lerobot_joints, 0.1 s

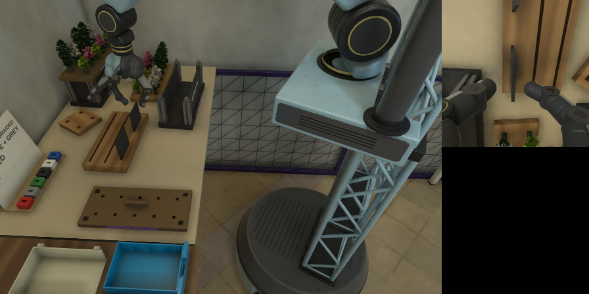R joints -25 41 -8 108 14 27 -17, 676 214 940, 6 4 -100, 91 41 7, 35, tips 0 -37 176, 30 124 157, 0 22 178, -30 124 157. Torso joints 603. Base. Camera 10 777 1521, 35 -62 -70, -87 -49 0
{"j1.pos": -25.2, "j2.pos": 41.4, "j3.pos": -8.2, "j4.pos": 108.3, "j5.pos": 13.7, "j6.pos": 27.3, "j7.pos": -16.8, "grip.pos": 23, "thumb_x.pos": 0.0, "thumb_y.pos": -37.2, "thumb_z.pos": 176.1, "index_x.pos": 30.3, "index_y.pos": 124.1, "index_z.pos": 157.0, "middle_x.pos": 0.0, "middle_y.pos": 21.5, "middle_z.pos": 178.1, "ring_x.pos": -30.3, "ring_y.pos": 124.5, "ring_z.pos": 157.0, "t1.pos": 602.6, "forward.pos": 0.0, "left.pos": 0.0, "turn_left.pos": 0.0}

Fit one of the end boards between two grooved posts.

{"j1.pos": -25.2, "j2.pos": 41.4, "j3.pos": -8.2, "j4.pos": 108.3, "j5.pos": 13.7, "j6.pos": 27.3, "j7.pos": -16.8, "grip.pos": 15, "thumb_x.pos": 0.0, "thumb_y.pos": -25.2, "thumb_z.pos": 176.1, "index_x.pos": 30.3, "index_y.pos": 124.4, "index_z.pos": 156.7, "middle_x.pos": 0.0, "middle_y.pos": 19.1, "middle_z.pos": 178.2, "ring_x.pos": -30.3, "ring_y.pos": 125.1, "ring_z.pos": 156.5, "t1.pos": 602.6, "forward.pos": 0.0, "left.pos": 0.0, "turn_left.pos": 0.0}
